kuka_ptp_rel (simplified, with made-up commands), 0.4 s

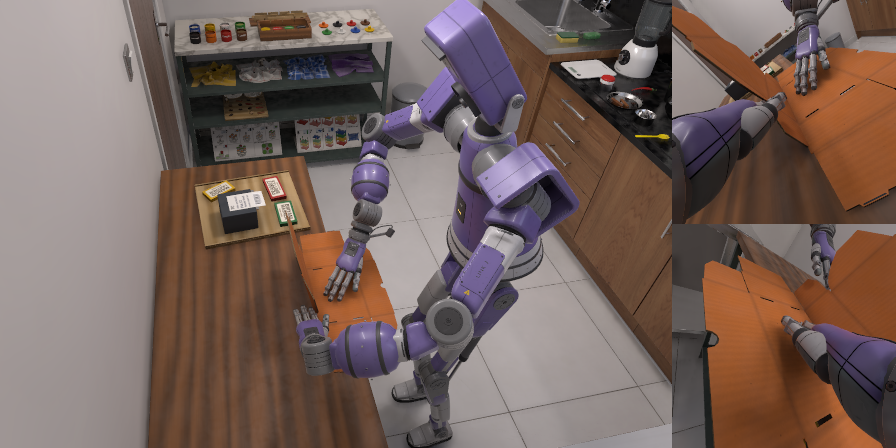R joints 44 48 -86 112 11 -33 41, 320 -55 817, 8 8 -99, 65 75 11, 29, tips 56 104 74, 27 142 98, 4 155 100, -17 143 98. L joints 59 38 -63 57 115 -67 -93, 473 179 868, -1 -19 -98, 0 98 -19, 30, tips 55 -104 74, 24 -143 98, 4 -154 101, -17 -145 97. Torso joints 527. Base. Camera 619 964 2030, -18 -72 -67, -98 22 2

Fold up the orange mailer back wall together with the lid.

R: PTP_REL {A1 0.14, A2 -0.02, A3 -0.05, A4 -0.13, A5 0.19, A6 0.12, A7 -0.08}
R: GRIP(14.3)
R: SET_index({index_x -0.2, index_y 0.5, index_z -1.0})
R: SET_middle({middle_x 0.0, middle_y -0.8, middle_z 1.0})
L: PTP_REL {A1 -5.91, A2 4.53, A3 0.41, A4 9.16, A5 -1.30, A6 4.33, A7 1.35}
L: GRIP(30.1)
L: SET_index({index_x 2.1, index_y 0.6, index_z 0.4})
